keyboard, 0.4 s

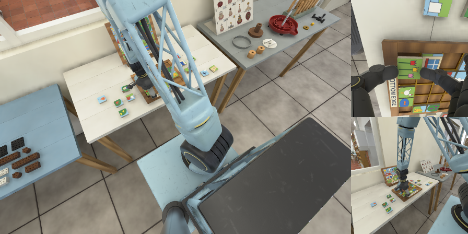R -162 754 576, 4 99 15, -53 -11 84, 39, tips 0 -33 158, 30 112 167, 0 30 160, -30 117 163. Camera 803, 0 89 46, 100 0 0

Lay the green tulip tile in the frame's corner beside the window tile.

> a1 f13 x15
